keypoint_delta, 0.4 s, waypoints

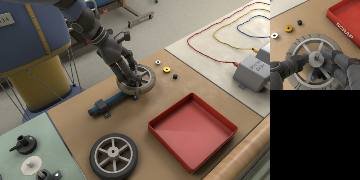R -13 532 550, 57 82 -2, -5 0 -100, 25, tips 0 -23 176, 15 23 178, -15 26 178. Camera 1384, -2 75 66, 100 2 0

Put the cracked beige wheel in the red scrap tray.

R501480499498500486500500517t500517493i500485495m500485495
